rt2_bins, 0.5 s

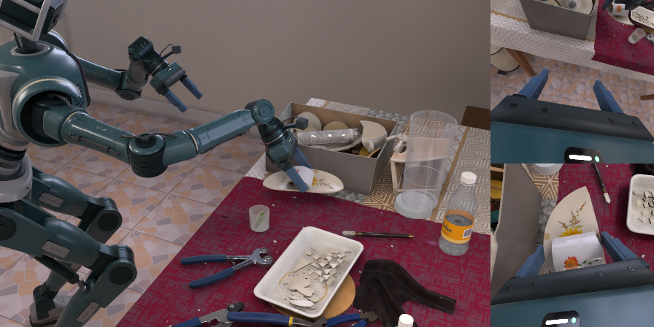R 635 -499 81, 47 -38 -80, -51 -86 11, 104. L 446 -99 152, 54 -53 -65, -70 -71 0, 87. Camera 47 -1662 912, 29 80 -52, 94 -35 0

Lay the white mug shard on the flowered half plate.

0 172 101 101 133 127 195 50 128 128 128 128 128 128 54
